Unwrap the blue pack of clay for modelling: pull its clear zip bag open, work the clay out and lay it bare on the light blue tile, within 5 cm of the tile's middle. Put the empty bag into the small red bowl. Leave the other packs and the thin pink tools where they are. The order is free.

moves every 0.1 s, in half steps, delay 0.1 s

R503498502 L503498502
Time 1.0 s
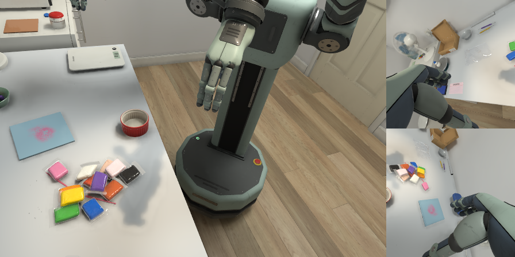C544 R439570439500600500458500409081t513490603i518589604m503590605r489590602e508504456 L516568345500600500542500591081t513510603i518411604m503411605r489410602e587513405

R503502502 L503504502
R502514501e498518499 L504516501e497518498
R503532500e498536499 L503532500e498536499
R503544500e500546497 L503544500e497546498
R503552500e496546495 L502552501e499546494
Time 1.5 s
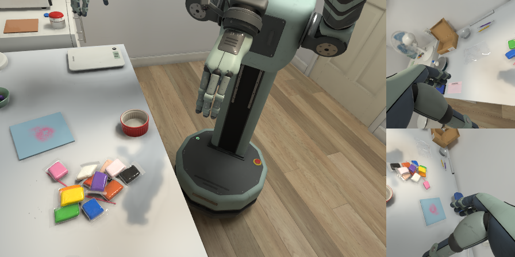C544 R439577439500600501458501409081t513490603i518589604m503590605r489590602e507510456 L516574345500600500542500591081t513510603i518411604m503411605r489410602e587519405

R503548502e496544495 L503548502e499544494
R503538502e498542499 L503538502e498542499
R503536502e500542500 L504536501e498542499
R503538502e500542500 L504538501e498544499
R503540500e498542499 L503542500e498544499
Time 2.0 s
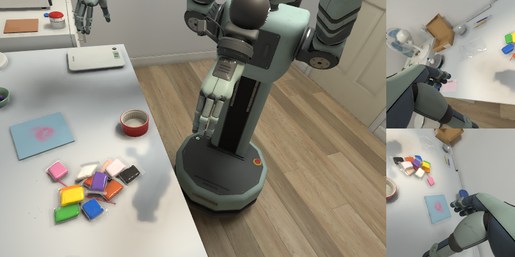C544 R439589440500600501458500409081t513490603i518589604m503590605r489590602e507522455 L516586345500600500542500591081t513510603i518411604m503411605r489410602e588530404

R503538500e498542499 L502540501e497544500
R502528501e502542501 L503530502e496542502
R503512502e503526502 L503512502e498528503
hold
hold
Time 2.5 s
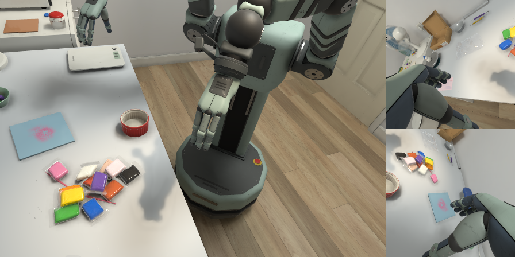C544 R439595439500600500458500409081t513490603i518589604m503590605r489590602e508530456 L516593345500600500542500591081t513510603i518411604m503411605r489410602e587538405

hold
hold
hold
hold
Ri501500500r500487501
Ri502500500m501500500r500463494
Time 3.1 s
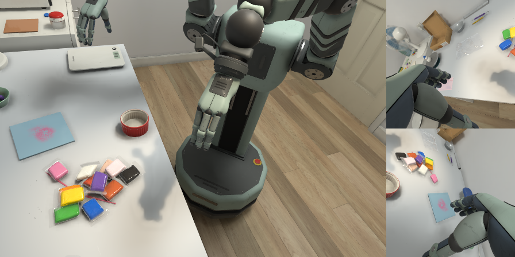C544 R439595439500600501458501409081t513490603i518589604m503590605r489590602e508529456 L516593345500600500542500591081t513510603i518411604m503411605r489410602e587538405

Rm502500500r502447471
Rr502459456
Rr502482463
Rr501496482
Rr500499494
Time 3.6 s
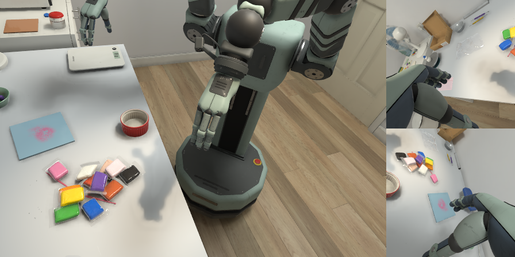C544 R439595439500600501458500409081t513490603i520589604m505590605r491534561e508529456 L516593345500600500542500591081t513510603i518411604m503411605r489410602e587538405

Rr500500496
hold
Li501500500r500513501
Li502500500m501500500r500537494
Lm502500500r502553471
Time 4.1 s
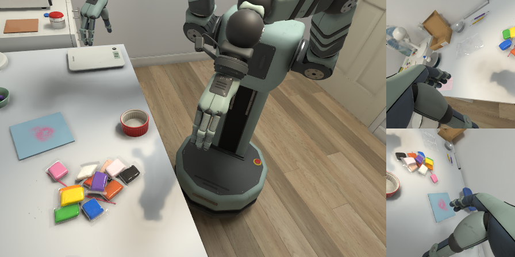C544 R439595439500600501458500409081t513489603i520589604m505590605r491534556e508529456 L516593345500600500542500591081t513510603i518411604m503411605r489418603e587538405

Lr502541456
Lr502520464
hold
Lr500501494
Lr500500496
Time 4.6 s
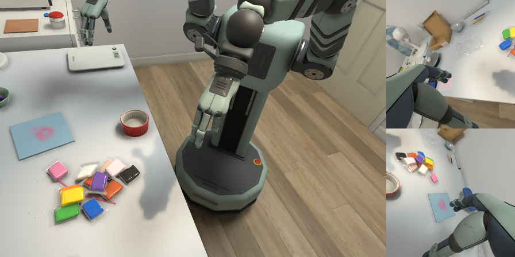C544 R439595439500600501458500409081t513489603i520589604m505590605r491534556e508529456 L516593345500600500542500591081t513511603i520411604m505411605r491467559e587538405

Re501496508 Lr500499496
Re505492521 Lr500499498
R503500500t500501500i500496501m500499500e507490525 Lt500499500i500504501m500501500
R509508467500504500500t500504501i500493501m500496500e510506480 L506508495505500514500t500496501i500507501m500504500
R517520426500506500500t500507501i500490501m500492500e518522437 L509520487511500525500t500493501i500510501m500508500
